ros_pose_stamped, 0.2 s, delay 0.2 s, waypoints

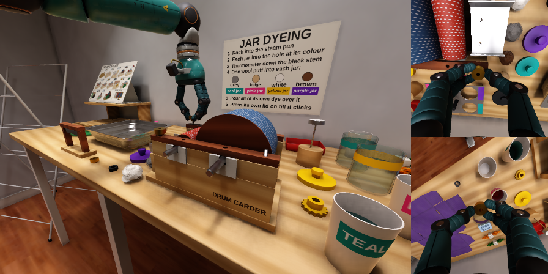R 459 -206 1090, 3 1 -100, 42 91 2, 14, tips 0 -16 145, 12 17 146, -12 14 146. L 543 293 1016, 0 -5 -100, 2 100 -5, 12, tips 0 15 145, 12 -15 145, -12 -14 146. Base. Head 30 17. Camera 188 46 1083, 83 47 -30, 50 -87 0
right_pose: {position: {x: 0.4594, y: -0.2063, z: 1.0895}, orientation: {x: 0.213, y: 0.977, z: 0.009, w: 0.011}}
right_gripper: {position: 0.0138}
right_thumb: {thumb_x: 0.0000, thumb_y: -0.0156, thumb_z: 0.1453}
right_index: {index_x: 0.0115, index_y: 0.0168, index_z: 0.1462}
right_middle: {middle_x: -0.0115, middle_y: 0.0139, middle_z: 0.1460}
left_pose: {position: {x: 0.5431, y: 0.2934, z: 1.0163}, orientation: {x: 0.010, y: 1.000, z: -0.024, w: 0.003}}
left_gripper: {position: 0.0125}
left_thumb: {thumb_x: 0.0000, thumb_y: 0.0153, thumb_z: 0.1452}
left_index: {index_x: 0.0115, index_y: -0.0146, index_z: 0.1452}
left_middle: {middle_x: -0.0115, middle_y: -0.0139, middle_z: 0.1458}
base: {forward: 0.0000, left: 0.0000, turn_left: 0.000}
head: {pan: 0.520, tilt: 0.300}

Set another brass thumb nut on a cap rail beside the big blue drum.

right_pose: {position: {x: 0.4602, y: -0.2061, z: 1.0901}, orientation: {x: 0.220, y: 0.975, z: 0.006, w: 0.011}}
right_gripper: {position: 0.0000}
right_thumb: {thumb_x: 0.0000, thumb_y: -0.0015, thumb_z: 0.1394}
right_index: {index_x: 0.0115, index_y: 0.0034, index_z: 0.1415}
right_middle: {middle_x: -0.0115, middle_y: 0.0066, middle_z: 0.1436}
left_pose: {position: {x: 0.5440, y: 0.2917, z: 1.0103}, orientation: {x: 0.391, y: 0.920, z: -0.021, w: -0.005}}
left_gripper: {position: 0.0000}
left_thumb: {thumb_x: 0.0000, thumb_y: -0.0047, thumb_z: 0.1360}
left_index: {index_x: 0.0115, index_y: -0.0008, index_z: 0.1398}
left_middle: {middle_x: -0.0115, middle_y: 0.0010, middle_z: 0.1397}
base: {forward: 0.0001, left: 0.0001, turn_left: 0.000}
head: {pan: 0.514, tilt: 0.300}
